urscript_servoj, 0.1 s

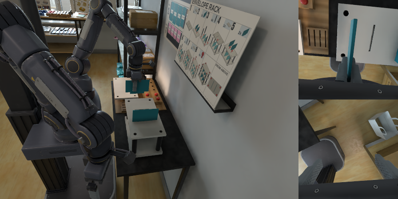R joints 39 -10 -11 121 -18 54 -22, 207 -450 241, 0 0 -100, -33 -94 0, 110. L joints -16 27 25 107 -29 66 57, 365 29 263, 0 1 -100, 2 -100 -1, 3. Torso joints 516. Base. Camera 250 -751 772, 21 78 -59, 98 -19 9
servoj([0.6876, -0.1734, -0.1853, 2.1097, -0.3104, 0.9476, -0.3906]) # right
rq_move(0) # right
servoj([-0.2848, 0.4741, 0.4338, 1.8634, -0.5115, 1.1439, 1.0015]) # left
rq_move(247) # left
set_torso([0.516])
set_base([0.000, 0.000, 0.0000])

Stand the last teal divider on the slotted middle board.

servoj([-0.3772, 0.5927, 0.4247, 1.7417, -0.5314, 1.1690, 1.0716]) # left
rq_move(254) # left
set_base([0.000, 0.000, 0.0002])
